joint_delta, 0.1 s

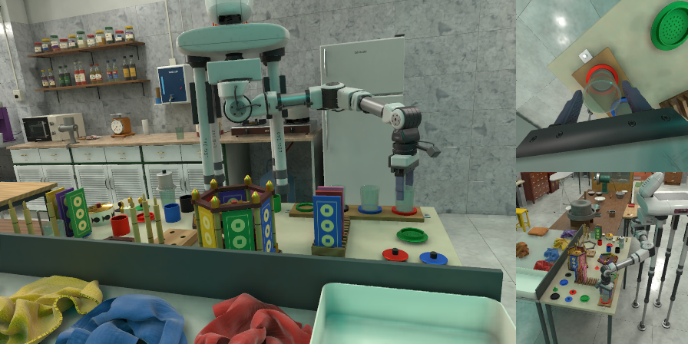R joints -94 94 102 78 84 78 147, 575 501 75, 0 1 -100, 77 -64 0, 70. Torso joints 645. Base. Camera 1581 83 416, -97 -2 -24, 0 100 -8

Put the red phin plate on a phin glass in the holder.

R498508494503494507500500 B500500500
